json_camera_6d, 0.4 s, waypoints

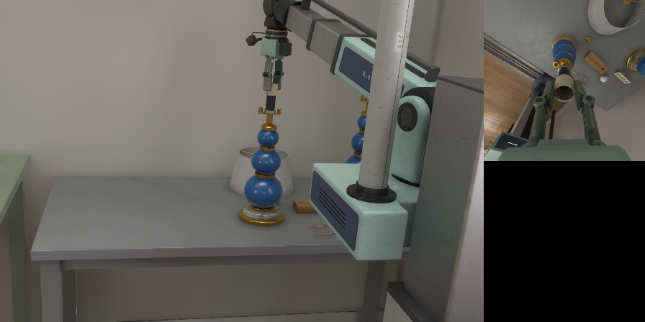R 89 -222 1722, -7 96 28, 63 -18 76, 33. Base. Camera 1412, 7 -96 -29
{"arm": {"position": [0.089, -0.222, 1.722], "rotation": [-0.774, -0.228, 0.591, 0.629, -0.178, 0.756], "gripper": 0.033}, "base": [0.000, 0.000, 0.000]}

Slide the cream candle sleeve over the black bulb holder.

{"arm": {"position": [0.088, -0.214, 1.725], "rotation": [-0.775, -0.227, 0.590, 0.629, -0.179, 0.757], "gripper": 0.000}, "base": [0.000, 0.000, 0.000]}
